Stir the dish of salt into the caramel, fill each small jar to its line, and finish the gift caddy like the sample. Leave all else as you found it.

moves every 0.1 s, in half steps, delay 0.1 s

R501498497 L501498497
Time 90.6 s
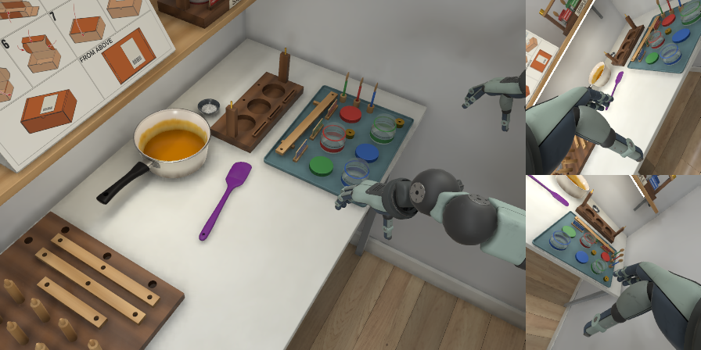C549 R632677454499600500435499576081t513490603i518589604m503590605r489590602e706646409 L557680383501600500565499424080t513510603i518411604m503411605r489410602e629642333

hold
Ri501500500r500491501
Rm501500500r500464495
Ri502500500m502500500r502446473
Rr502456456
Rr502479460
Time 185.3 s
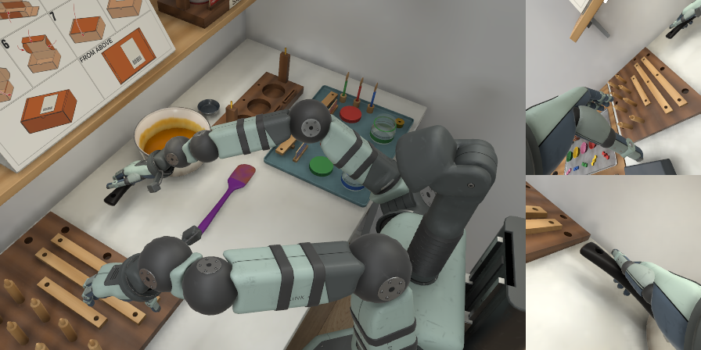C549 R430731433478595479413491548000t554580567i519564587m504566591r489561587e532669436 L454680341501600500596499472080t513510603i518411604m503411605r489410602e545640334

R502502499
hold
hold
hold
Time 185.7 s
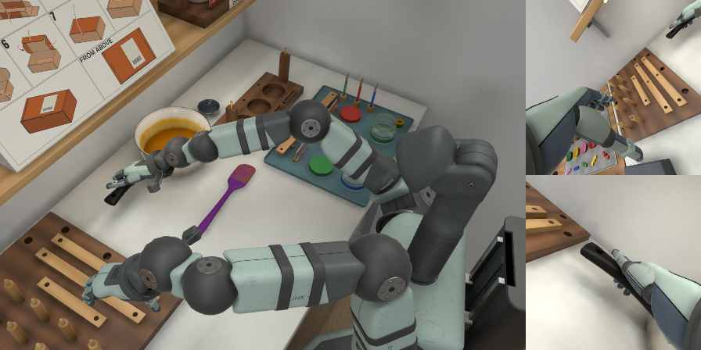C549 R430731433478595479413491548000t554581567i519564587m504566591r489561587e532669436 L454680341501600500596499472080t513510603i518411604m503411605r489410602e545640334

Rt500499500
hold
hold
hold
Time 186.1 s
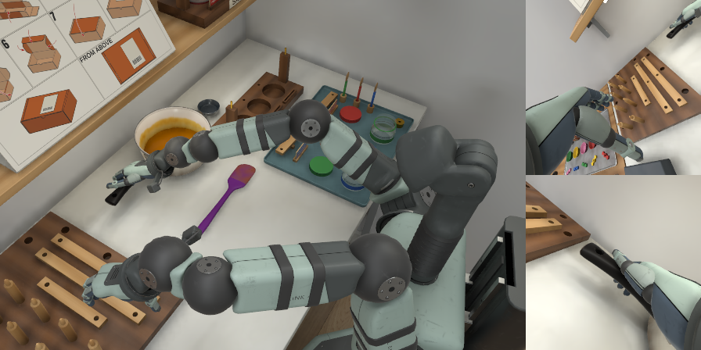C549 R430732433478595478413491548000t553581567i519564587m504566591r489561587e532669436 L454680341501600500596499472080t513510603i518411604m503411605r489410602e545640334

R509498500500498500500i500494496m500494496r500494496
R516496501500496500500i500490493m500489492r500490493
R519496501500496500500t500500501i500491493r500490492
R515496503500496500500i500492492m500491492r500492492
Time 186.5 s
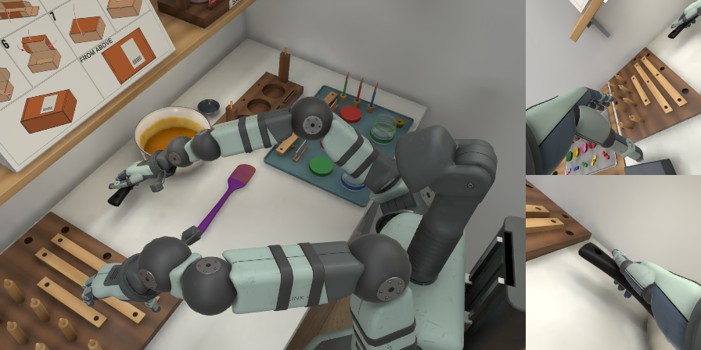C549 R432731433479595478412491546000t554580567i519558583m504560587r489556583e533668437 L454680341501600500596499472080t513510603i518411604m503411605r489410602e545640334

Ri500493492m500492491r500493491
Ri500499500m500493491r500494491
R500498500i500502502m500495491r501495491
R498496501m500495490r500501502
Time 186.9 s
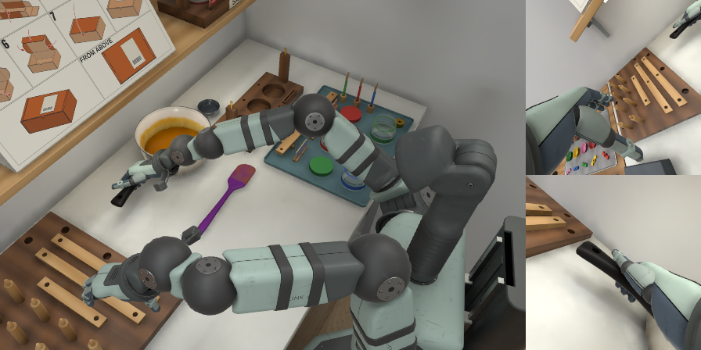C549 R433732434479595477411491545000t554580567i519551577m504548575r490546571e534667438 L454680341501600500596499472080t513510603i518411604m503411605r489410602e545640334

Ri500499499m500500499r500500499
R500496500i500498498m500499498r500499499
R500496500i500497497m500499497
R500498500i500497496r500498497
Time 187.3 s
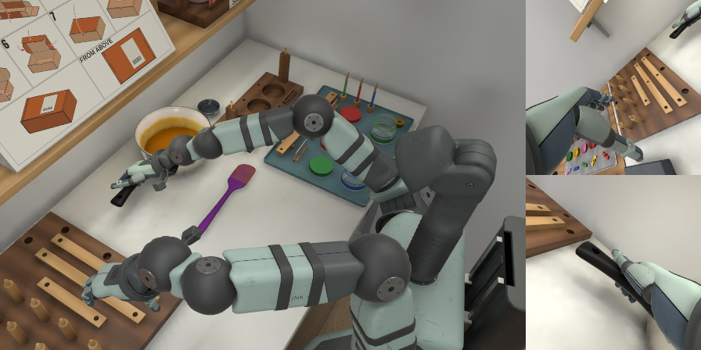C549 R432732434479595477411491545000t554580567i519551577m504546572r490545570e534668438 L454680341501600500596499472080t513510603i518411604m503411605r489410602e545640334

Ri500496495m500498496r500498496
R500496500i500497495m500498496r500498496
R500496500i500497496m500498496
R501496502i500497496m500498496r500498496
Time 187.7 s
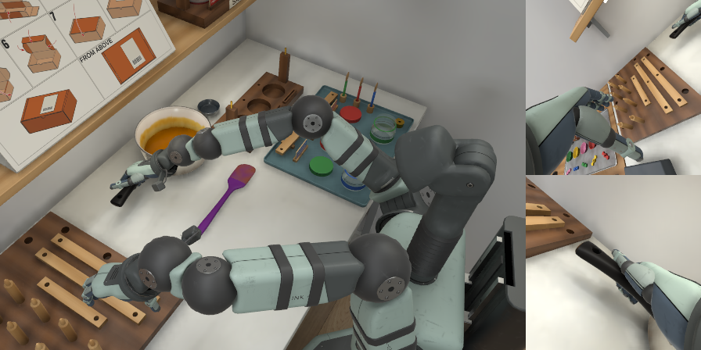C549 R432732434479595477411491545000t554580567i519548573m504544570r490543568e533668438 L454680341501600500596499472080t513510603i518411604m503411605r489410602e545640334

R501496502i500498496m500498496
R501496502i500498496m500498495r500499496
Ri500498496r500499496
R500496500i500498496m500499495
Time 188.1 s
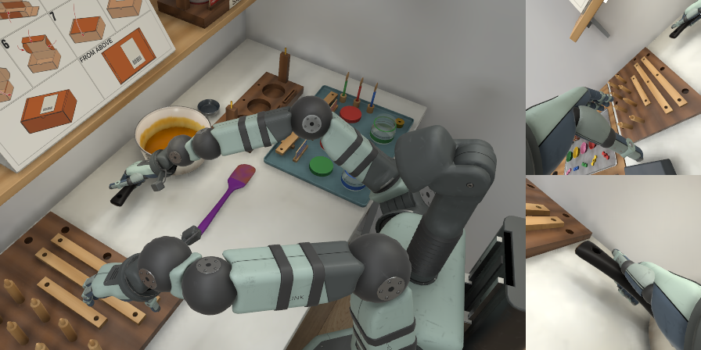C549 R431732434479595477411491545000t554581567i519546570m504542568r490541565e533669438 L454680341501600500596499472080t513510603i518411604m503411605r489410602e545640334

Ri500498496m500499495r500499496
R500496500i500498496
Rt500500501i500498496m500499495r500499496
R503496501i500498496
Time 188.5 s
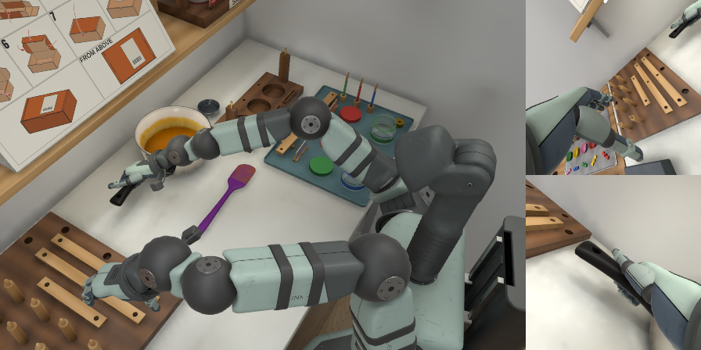C549 R431733434478595476411491545000t554581566i519544569m504540566r490539563e533669439 L454680341501600500596499472080t513510603i518411604m503411605r489410602e545640334

R503498501i500498496m500499495r500499496
R501498502i500498496
R501496502505500502500i500498496m500499495
R498494501507500510500i500498496r500499496e497504504
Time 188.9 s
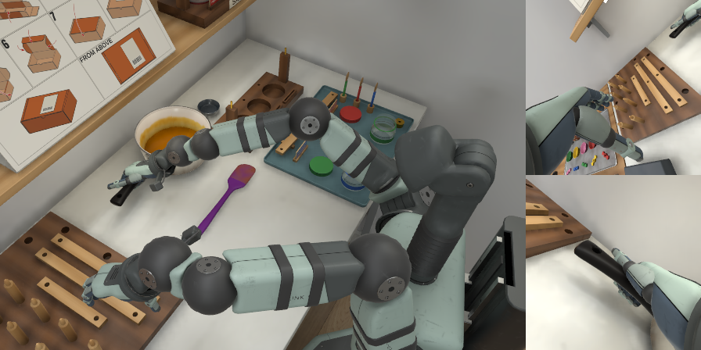C549 R430733435478595477411491545000t554581566i519542567m504538564r490537561e532670438 L454680341501600500596499472080t513510603i518411604m503411605r489410602e545640334

R498496501510500515500i500499496m500499495
R496498502511498517500i500499496
R496498502514498518500i500499496r500500496
R496498502514500518500i500499496m500500495r500500496
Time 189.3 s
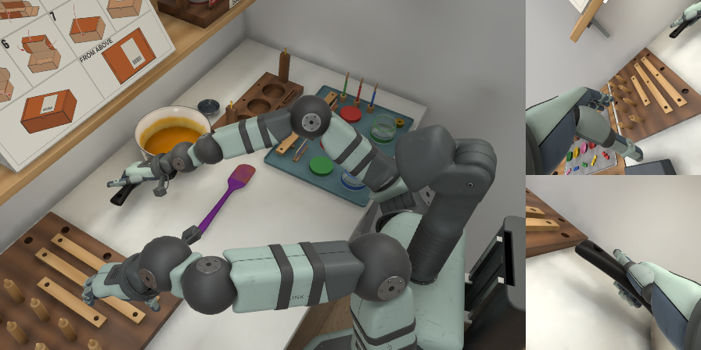C549 R429733435467593482413478545000t552583566i518540565m504536562r490536560e533670440 L454680341501600500596499472080t513510603i518411604m503411605r489410602e545640334

R495496503512500519500i500499496m500500495r500500496
R495496503512498519500i500499496m500500495r500500496
R496498502513498516500i500499496m500500495r500500496
R498500501510498511500i500499495r500500496
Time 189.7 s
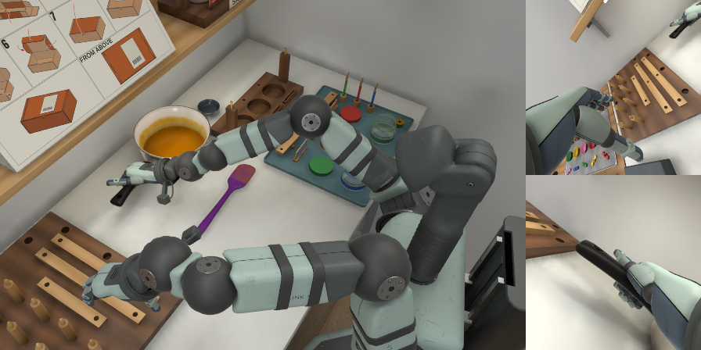C549 R427733436454588488418463543000t552583566i518538564m504534560r490533558e533670440 L454680341501600500596499472080t513510603i518411604m503411605r489410602e545640334

R500500500507498505500m500501495
Rm500501494r500500496
Ri500500495
Rm500501494r500501496
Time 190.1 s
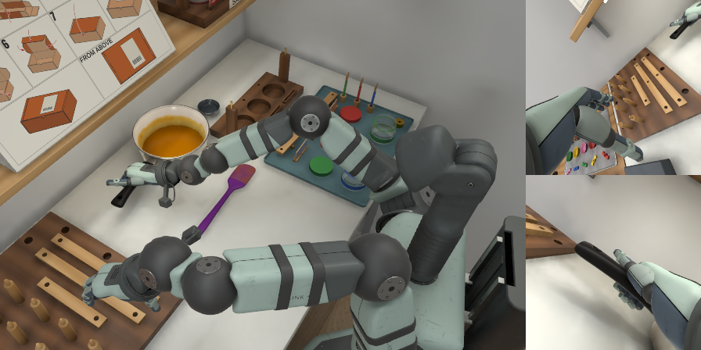C549 R426733436450586490420458542000t552583566i518536563m504533559r490532556e533670441 L454680341501600500596499472080t513510603i518411604m503411605r489410602e545640334

Rr500501496
Ri501500494
R504496500r500501495
R504494500
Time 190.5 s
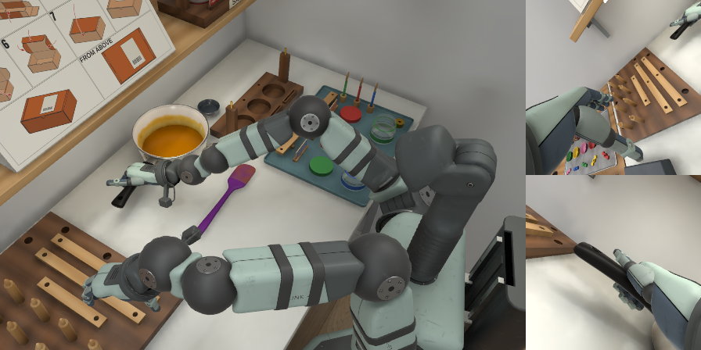C549 R426733436450586489420458542000t552583566i518536563m504532559r490532556e533670441 L454680341501600500596499472080t513510603i518411604m503411605r489410602e545640334

hold
Rr500501495
hold
hold
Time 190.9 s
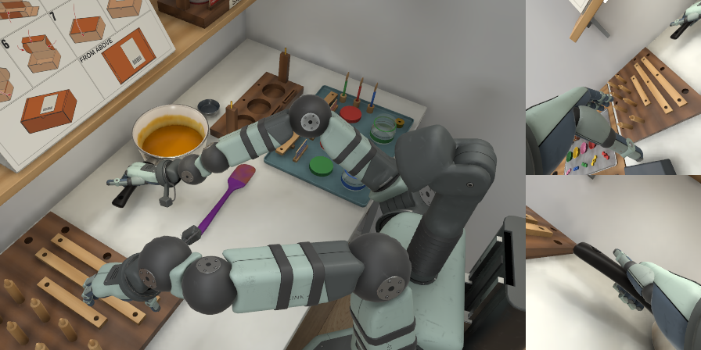C549 R426733437450586489420458542000t553582566i519535564m504532559r490531556e533670441 L454680341501600500596499472080t513510603i518411604m503411605r489410602e545640334

hold
hold
hold
R504488498507500496500
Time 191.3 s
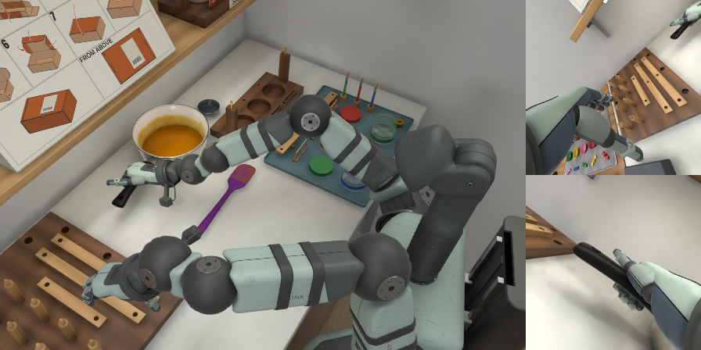C549 R426733437450586489420458542000t553582566i519535564m504532559r490531556e533670441 L454680341501600500596499472080t513510603i518411604m503411605r489410602e545640334

R504482498
R504474498
R504466498m500502493
R504462498
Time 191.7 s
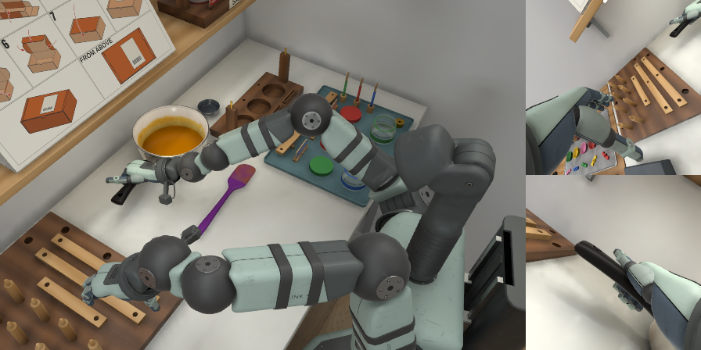C549 R426731437450586489419458542000t552583566i519535564m504532560r491530557e534669441 L454680342501600500596499472080t513510603i518411604m503411605r489410602e545640334

R504462498
R506460499511500494500
R506460499514500493500i500501493
R504462498
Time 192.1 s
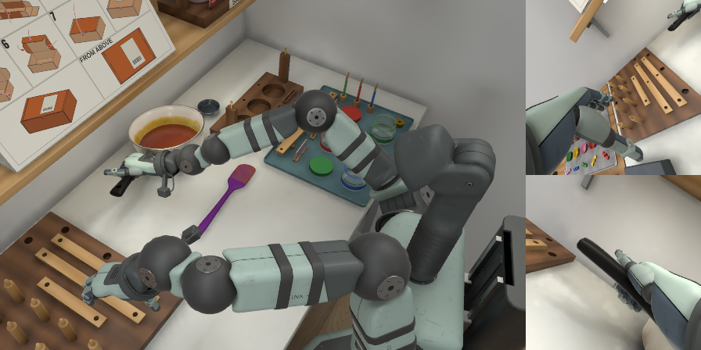C549 R426725436450586488420459543000t550584565i519534564m504531561r491530558e535667441 L454680341501600500596499472080t513510603i518411604m503411605r489410602e545640334

R504464498513500495500
R504468500513500495500i500502492
R506474499513500495500i500502492
R506482499513500495500
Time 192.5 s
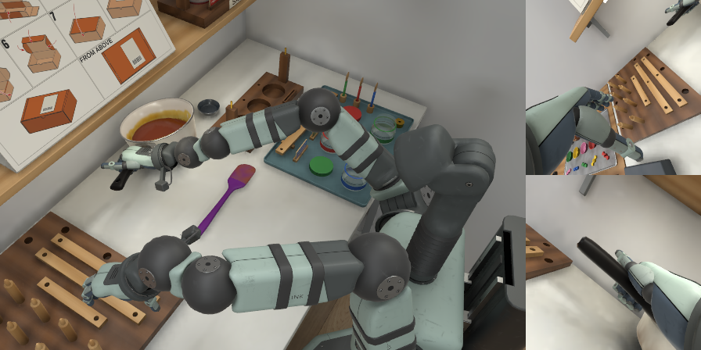C549 R426719437451587490419459542000t550584565i518533564m504530561r491530558e537664439 L454680341501600500596499472080t513510603i518411604m503411605r489410602e545640334

hold
hold
hold
R504492498512500498500
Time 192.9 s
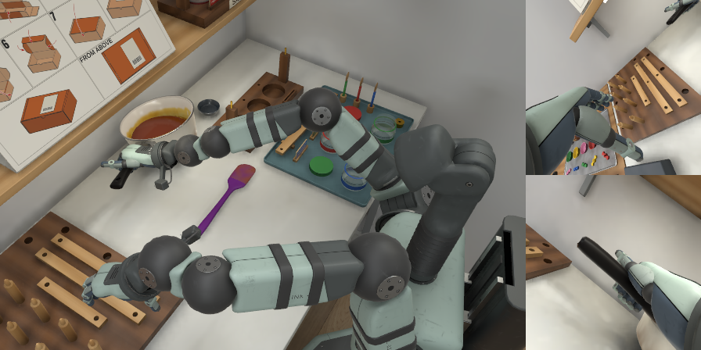C549 R426718437451587491419459541000t549584565i518533564m504530561r491530558e537663439 L454680341501600500596499472080t513510603i518411604m503411605r489410602e545640334

hold
hold
hold
hold
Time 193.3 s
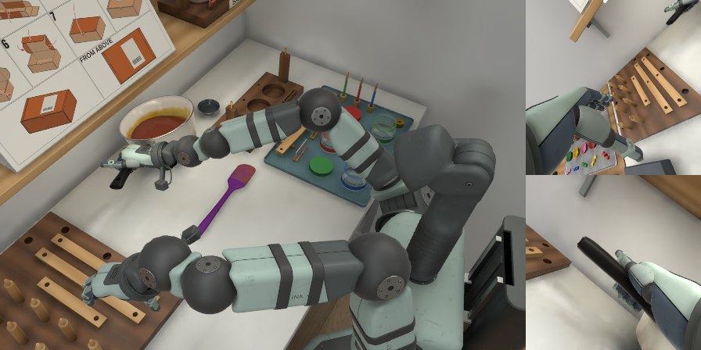C549 R426718437451587492419458541000t549584565i518533564m504530561r491529558e537663438 L454680341501600500596499472080t513510603i518411604m503411605r489410602e545640334

hold
R523482488507492496500
R542468478504486495500
R560456468500480496500
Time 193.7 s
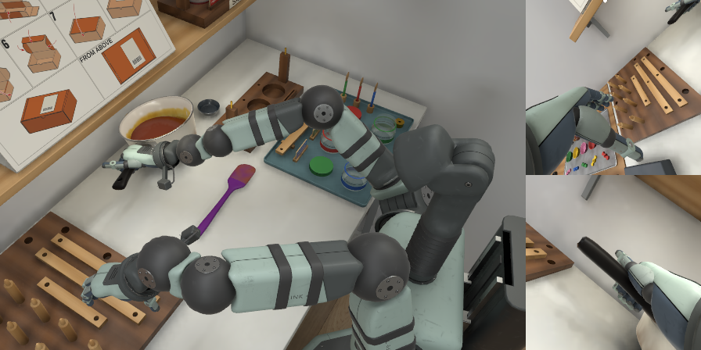C549 R429717435452587488417459539000t549585565i518533564m504530561r491530559e538662439 L453680341501600500596499472080t513510603i518411604m503411605r489410602e545640334

R570452461498474496500i501502492
R574450456498472496500
R572452457498472496500
R572452457497472495500i500502492
